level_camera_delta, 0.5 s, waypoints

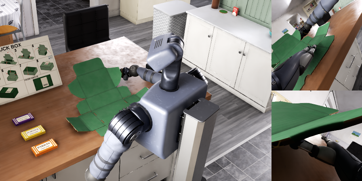R -134 1206 1795, -53 85 -2, -81 -50 28, 96, tips 123 8 31, 26 143 97, 4 154 102, -17 145 97, -40 123 85. L 46 1227 1430, -4 96 27, 13 27 -96, 29, tips 55 -104 74, 27 -143 97, 4 -154 102, -18 -144 98, -40 -123 85. Base. Camera 2129, 3 57 82, 100 -6 0

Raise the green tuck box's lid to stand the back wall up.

R487496416484447504500t497491492r500500500l500499500 L500510497494500499486t501500500i500502503m500512512r500502503l500501500 B500500500
